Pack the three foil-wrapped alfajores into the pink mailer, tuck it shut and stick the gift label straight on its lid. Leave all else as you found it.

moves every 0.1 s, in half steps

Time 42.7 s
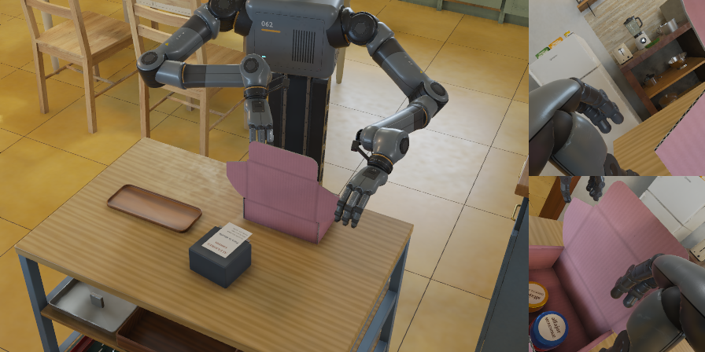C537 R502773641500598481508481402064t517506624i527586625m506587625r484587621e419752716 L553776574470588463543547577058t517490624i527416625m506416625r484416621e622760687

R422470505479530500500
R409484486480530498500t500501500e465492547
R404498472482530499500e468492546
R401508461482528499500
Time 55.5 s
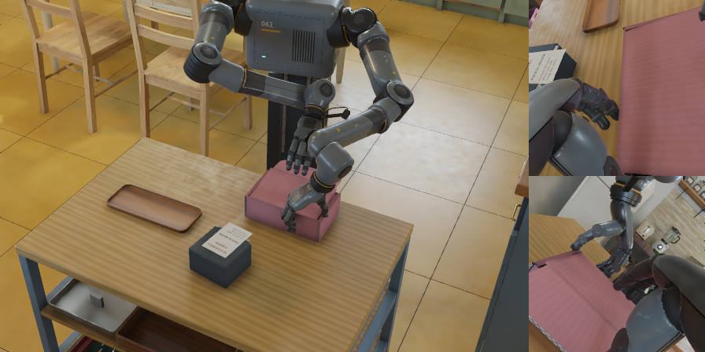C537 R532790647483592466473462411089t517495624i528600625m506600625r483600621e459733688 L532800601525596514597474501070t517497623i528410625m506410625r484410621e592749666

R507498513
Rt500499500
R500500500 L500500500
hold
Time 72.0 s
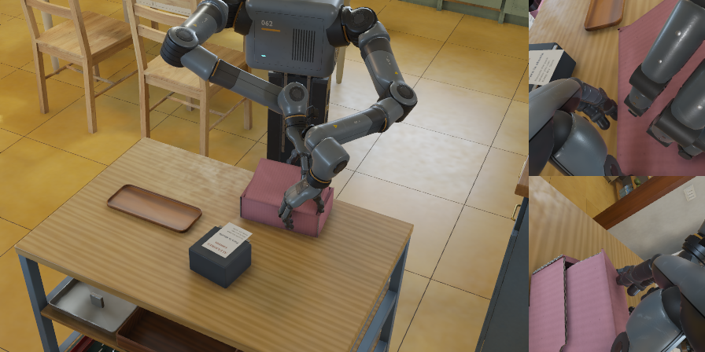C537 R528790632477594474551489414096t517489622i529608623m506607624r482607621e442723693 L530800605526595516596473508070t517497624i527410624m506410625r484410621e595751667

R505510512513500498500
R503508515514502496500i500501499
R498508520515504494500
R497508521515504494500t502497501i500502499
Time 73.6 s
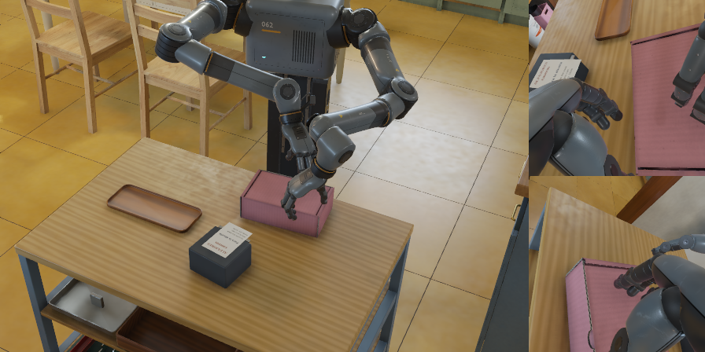C537 R528789640489599502547507412096t517487622i529603625m506607625r482607621e438721695 L531789602525596516596474507068t517495624i527411625m506410625r484410621e594747665

Lt500502500
hold
hold
R470486504502494501500t500502501i500499500m500498500r500497500 L483498497493488508500t500497500i500502500m500503500r500502500
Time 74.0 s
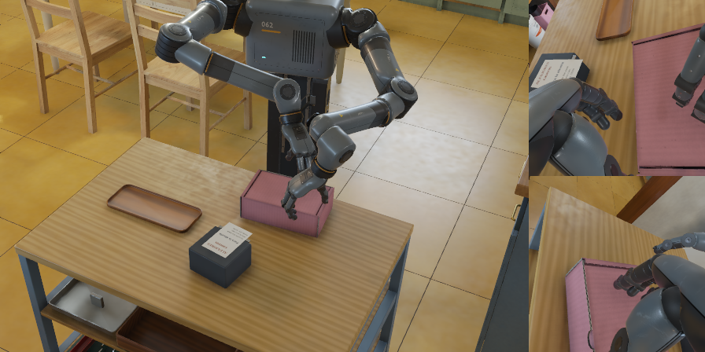C537 R528789640489599502547507412096t517487622i529602625m506607625r482607621e438721695 L531789602525596516596474507070t517497624i527410625m506410625r484410621e594746665

R440472505504486500500t500507502i499494500m500492500r501492500 L463498496486478517500t500492500i499508500m500508500r501508500
R425470507505484498500t500512502i499490500m500489500r501488500 L455496495484474521500t500489500i499512500m500512500r501512500
R423476507505484498500t500513501m500489500r501489500 L455496495484474521500t500489500i499511500m500512500r501512500
R423484507505484498500i499492499m500489500r501488500 L457498495484474521500t500490500i499510500m500510500r501510500
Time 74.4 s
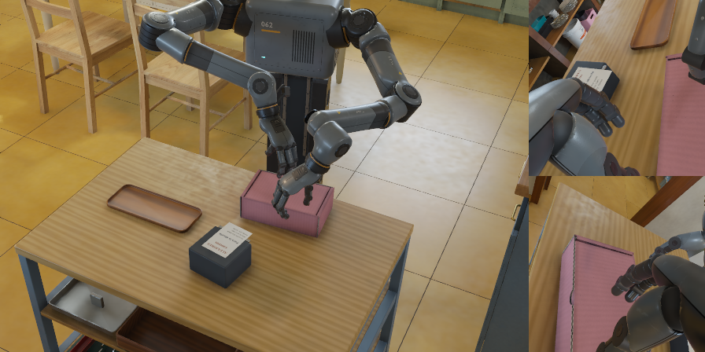C537 R511783641489599504558510419077t517499624i528591625m506594625r483594621e426716703 L521788600507600506595491530045t517485624i526423625m506423625r485423621e598751668

R424492506504484500500i499491500m500488500r501488500e453478547 L458500493484474521500t500492500i500505500m500505500r500505500
R424498506504484500500i499490500m500488500r501488500 L457500495484474521500t500498500i500504500m500503500r500503500
R424498506505484498500t500503498i499489500m500488500r501488500 L456500496484474521500t500498500
R423500507507484499500t500508499i499489499m500488499r501488500 L456500496485474519500t500497499i500504499m500502499
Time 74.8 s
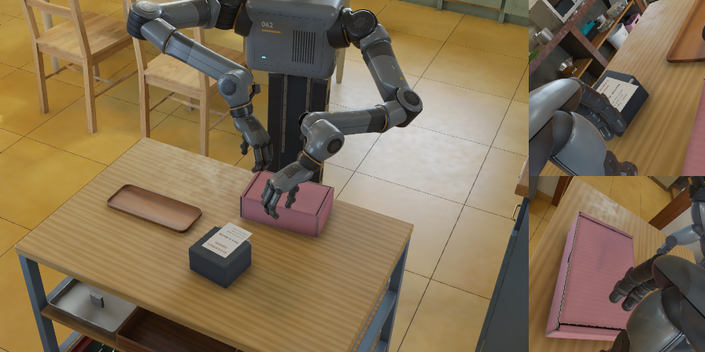C537 R496782642489599505567511426060t517504624i527580625m506581625r484580621e416713714 L512788598494600496588507546036t517480624i526428625m506427625r485427621e600757671

R421500506506484501500t500510500i499488500m500488500r501488500 L456500496485474519500t500498500i500501500m500501500
R422500505504484500500t500512500i499494500m500495500r500495500 L457500495484474521500
R422498505505484498500t500512500i500495500m500495500r500496500 L456500494484474521500
R421498506507484499500t500511500m500496500r500498500e482494533 L455500495484474521500i500499500
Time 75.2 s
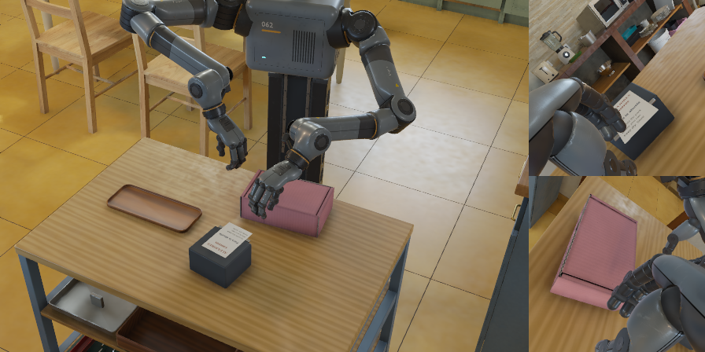C537 R476782644488599508576514437033t517519624i525569625m506570625r485569621e409712723 L501788595480596479573528562033t517478624i526428625m506428625r485427621e597766675

R428500506504484500500t500501500i500497500m500498500e487492527 L456502496484474521500
R455500503t500503499i500496499m500497499e493496517 L457504495482474520500
R486500501502498501500t500504500i500500499m500499500e498502503 L460514494482474520500
Rt500504500i500499500m500499500 L471542495479480521500
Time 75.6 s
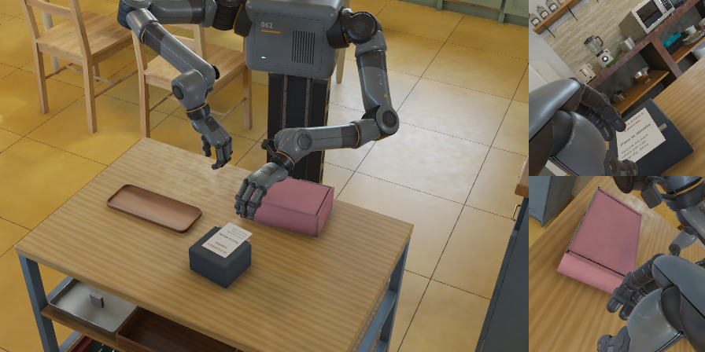C537 R468782644488599509579515441026t517524623i525566624m506567624r486568621e407711727 L491790594471588462554547569034t517478624i526428625m506428625r485427621e588777682

Rt500501500i500502500 L485568498480488519500
R502500501t500502500 L495552502487494511500
Rt500501500i500501500 L499522502
hold
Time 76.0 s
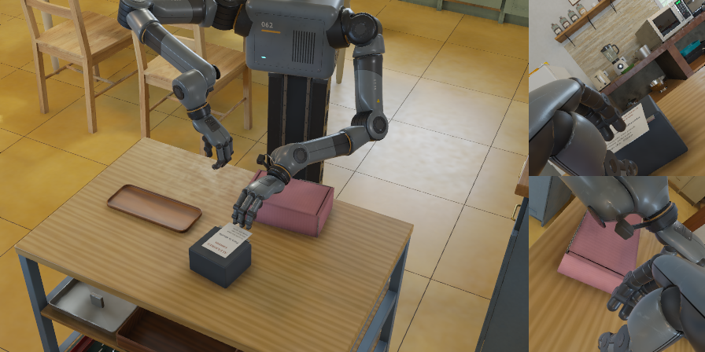C537 R468782644487599509579515441025t517526623i525567624m506567624r486568621e407711726 L490798593467583455548556567034t517478624i526428625m506428625r485427621e583786691

hold
hold
hold
L494508494t500494500i500505500m500505500r500505500
L488512489500502500500
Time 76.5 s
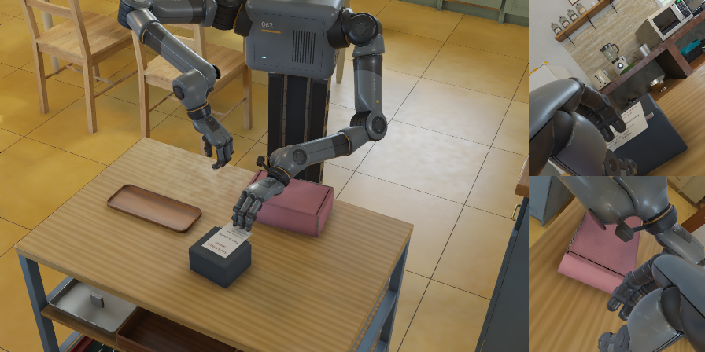C537 R468782644487599509579516441025t517526623i525567624m506567624r486568621e407711726 L490799593467583455548556567032t517477624i526429625m506429625r485428621e582786691

L485506485t500495500i500505500m500505500r501506500
L486498483t500495500i500505500m500505500r501506500
L490494485t500496500i500505500m500505500r501506500
L495490493t500495500i499505500m500505500r501506500
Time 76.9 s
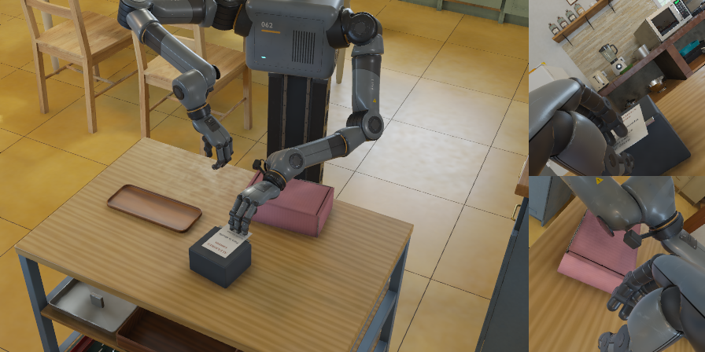C537 R468782644487599509579516441025t517526623i525567624m506567624r486568621e407711726 L486799589467583455549556567016t517470624i525436625m506437625r486437621e579785689

Lt500495500i499505500m500505500r501506500
L500498500t500495500i499505500m500505500r501506500
Lt500495500i499506500m500505500r501506500
Lt500494500i499506500m500501500r501506500
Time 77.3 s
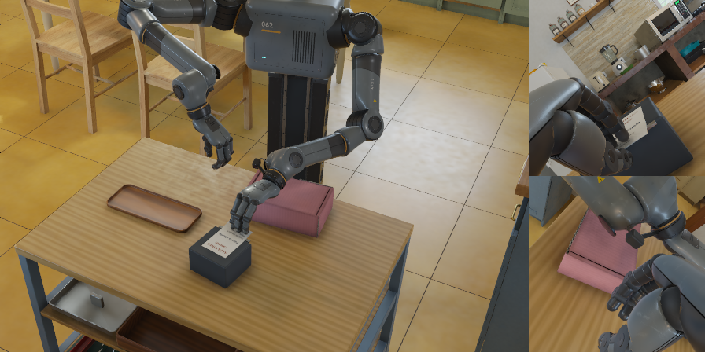C537 R468782644487599509579516441025t517526623i525567624m506567624r486568621e407711726 L486798589467583455549556567008t517467624i524443625m506441626r487445621e578784688

Lt500498499i499506499m500500499
Lt500494498i500502499m500503499r500504499
Lt501490497i500503498m500504499
L499500497t501490497
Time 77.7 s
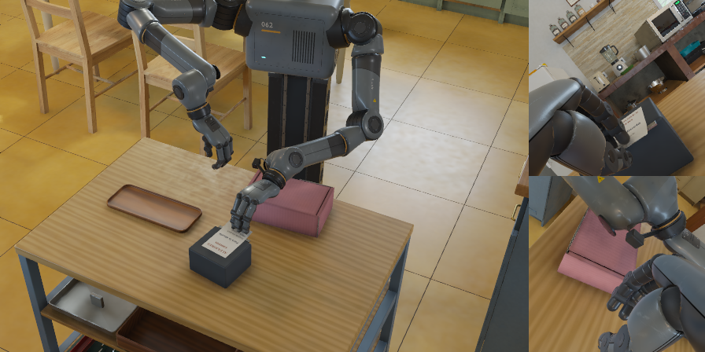C537 R468782644487599509579516441025t517526623i525567624m506567624r486568621e407711726 L486798589467583454549556567006t517466624i524445624m506442625r487447621e578784688

L495482493r500502499
L490464485
L485452478i500503499
L481446476t500495499i500504499r500502499
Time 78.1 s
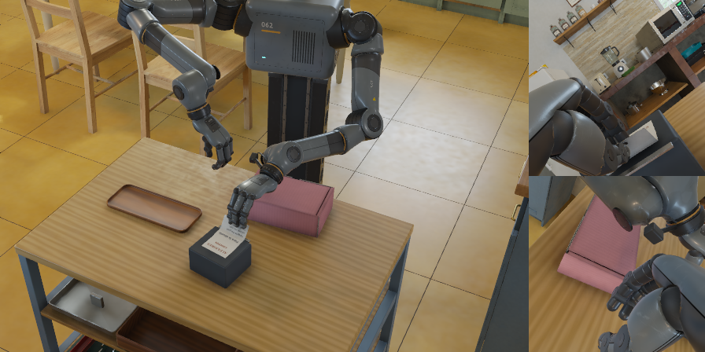C537 R468782644487599509579516441025t517526623i525567624m506567624r486568621e407711726 L484790586467583455549556567000t517460622i524446624m506445624r487449621e577781684

L479440472i500505498m500501499r500501500
L476438466t500494498i500506498m500502499e474454460
L471440461t501493498i499507498e470448460
L474442465500498500500t501492497m500503499r500501500
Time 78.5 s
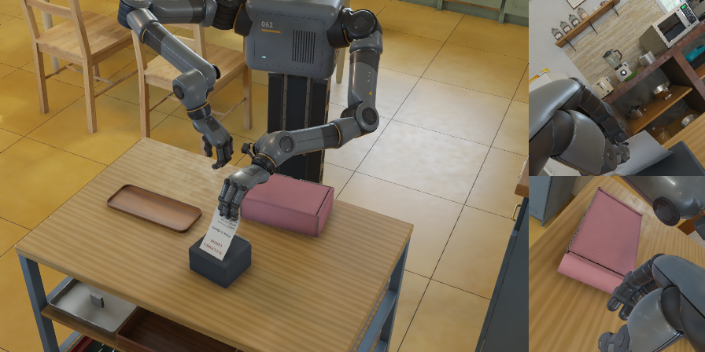C537 R468782644487599509579516441025t517526623i525567624m506567624r486568621e407711726 L478777578467583455549556567000t517460623i524448624m506445624r487449621e572771676

L494450490499494502500t501490497
L520458522498490503500t501488496i499507497m500504498
L546474553497488505500i499508497r500501499
L565490573497486505500m500505498
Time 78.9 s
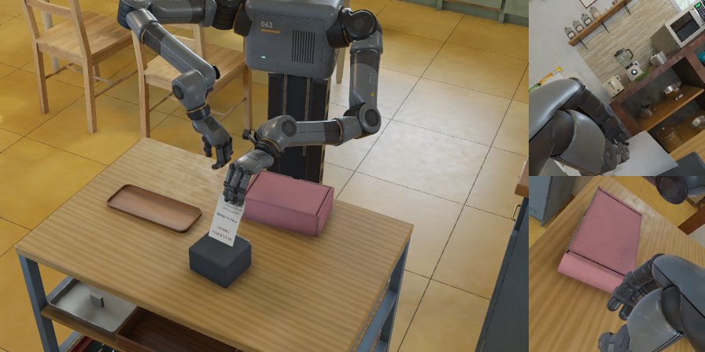C537 R468782644488599509579515441025t517526623i525567624m506567624r486568621e407711726 L484769584468581451542558570000t516459623i524448624m506446624r487451620e574773677

L572498581497484505500
L571500583498484503500e557554559
L569502582498484503500e554546560
L567502581499484506500e548544566
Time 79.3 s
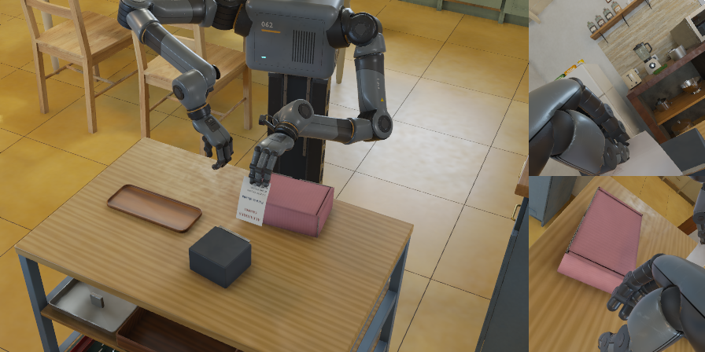C537 R468782644488599509579515441025t517526623i525567624m506567624r486568621e407711726 L499769602471579446531561573000t516460623i524448624m506446624r487451620e586785690

L569500582499484506500
L569498582498484503500
L569502582498484503500
L563508576500484504500
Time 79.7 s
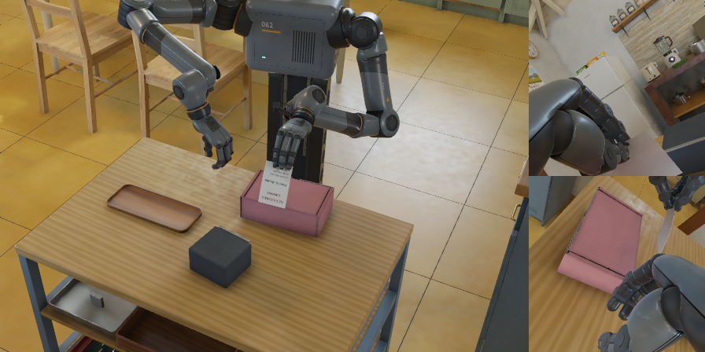C537 R468782644488599509579516441025t517526623i525567624m506567624r486568621e407711726 L514769620475577441519564575000t516460623i524448624m506446624r487451620e595793707

L549522564501490503500e538516571
L532538550500496500500e537508564
L521548541500498500500e530504560
L515550536e526502556
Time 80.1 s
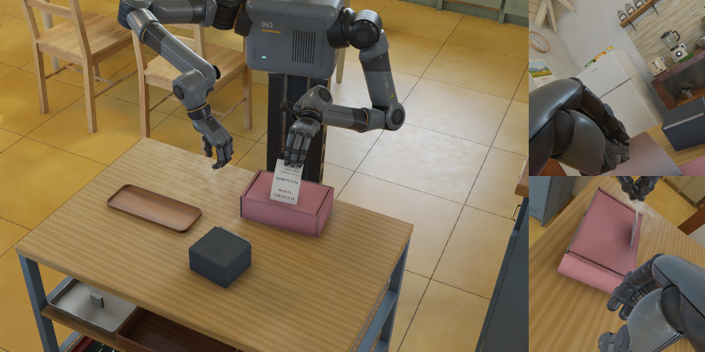C537 R468782644487599509579516441025t517526623i525567624m506567624r486568621e407711726 L521777631476576440516564575000t516460623i524448624m506446624r487451620e602796722

L512548532
L511544529t503487495i499508496
L510542526i499509496
L511540522
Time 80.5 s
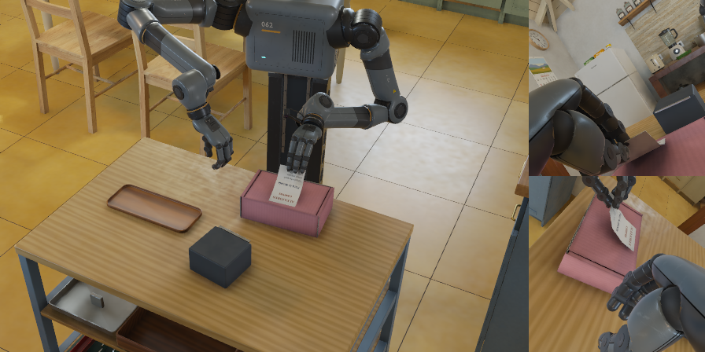C537 R468782644487599509579516441025t517526623i525567624m506567624r486568621e407711726 L523786636476576440516564575000t516460623i524448624m506446624r487451620e606796733

L509540521
L506536517
L503522511t502488496
hold
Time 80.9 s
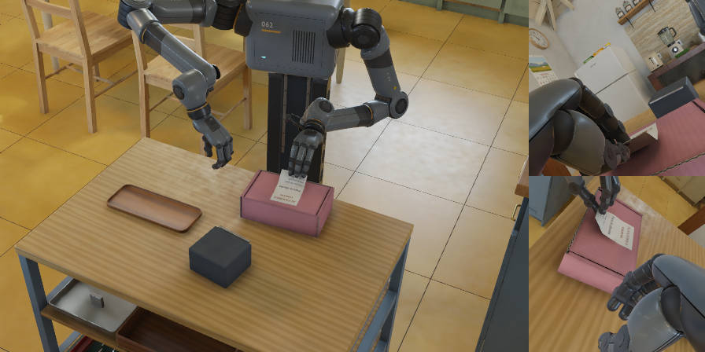C537 R468782644487599509579516441025t517526623i525567624m506567624r486568621e407711726 L524793640476576440516564575000t517460623i524449624m506446624r487450620e608795740

hold
hold
R538506477 L502500497502502501500
R575512455 L503500495502504501500
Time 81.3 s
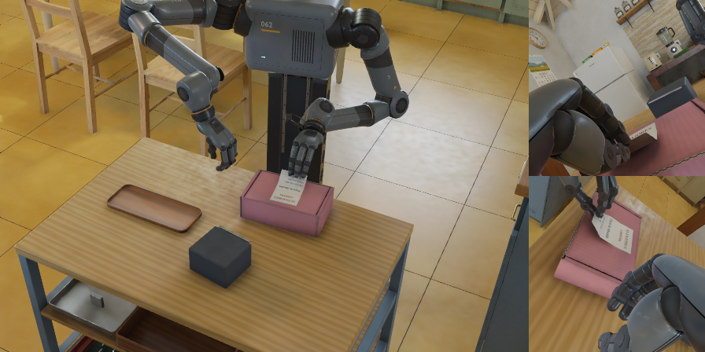C537 R474783641488599509579515441025t517526623i525567624m506567624r486568621e409712724 L524793640475577441517564575000t516460623i524449624m506447624r487450620e608795740

R592516446 L505502491500506500500
R592516446e554514427 L507502492500506500500
R593514449e563510428 L504500497500504500500
R590514449e567512432 Le508496493
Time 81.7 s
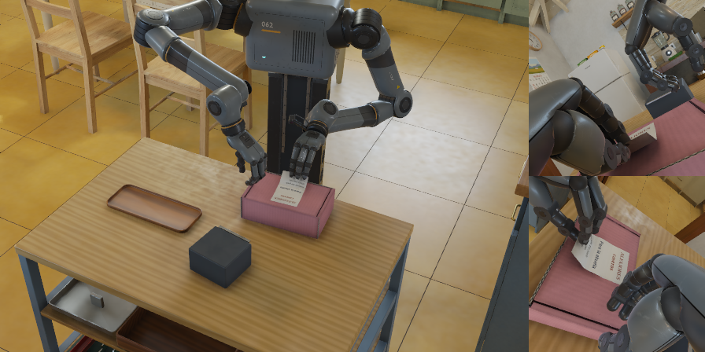C537 R494786630487599510579516441025t517526623i525567624m506567624r486568621e421715707 L525793639473577441519564575000t517460623i524449624m506447624r487450620e611794739

R585516449e570516440 L500500500
R581520453
R560526467
R535532483
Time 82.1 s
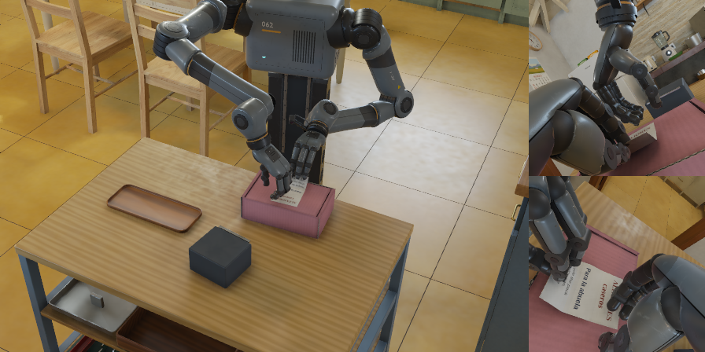C537 R508791622487599510579516442025t517526623i525567624m506567624r486568621e436720696 L525793639473577441519564575000t517461623i524449624m506447624r487450620e612793738

R517534491
R509530496
R505518498
Ri500503501m500502501
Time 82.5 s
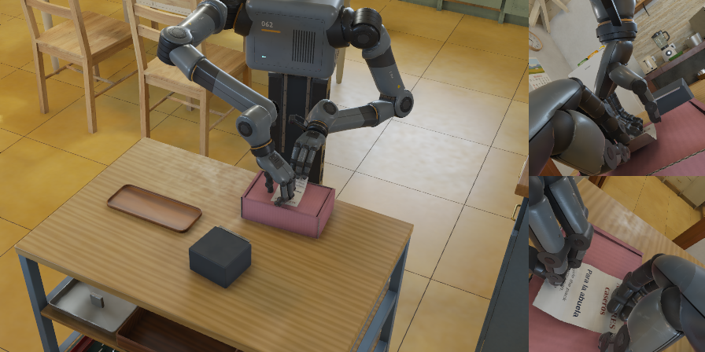C537 R511795621488599509579515441022t517526623i525564623m506565623r486568621e439723694 L525793639473576441519564574000t516460623i524449624m506447624r487451620e612793738

Rm500503501
Ri500505502m500504502
Ri501506502m500505502 Lt502490497i500506498m500503499
R499514502i501507502 Lt501497499i500502499m500501499
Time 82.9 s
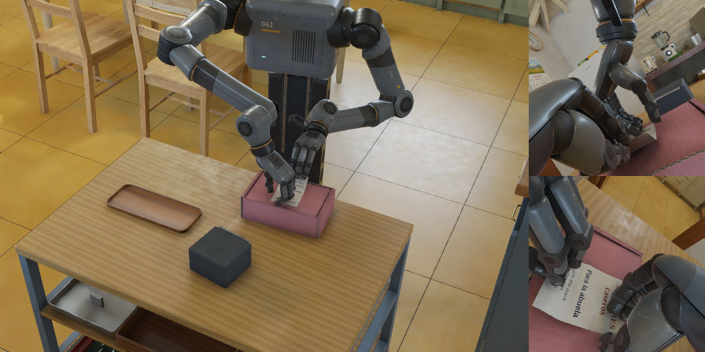C537 R511795621488599508579515441022t517526624i525564624m506565624r486568621e439723694 L525793639473576441519564574000t516461623i524448624m506447624r487451620e611793738

R499516502i501508502m500505502 Lt500501500i500499500m500499500r500499500
R499516502m500506502 Lt500501500i500499500m500499500r500498500
Ri501509502 Lt500502500i500498500m500498500r500497500
Ri501510502m500507502 Lt500502500i500497500m500497500r500497500
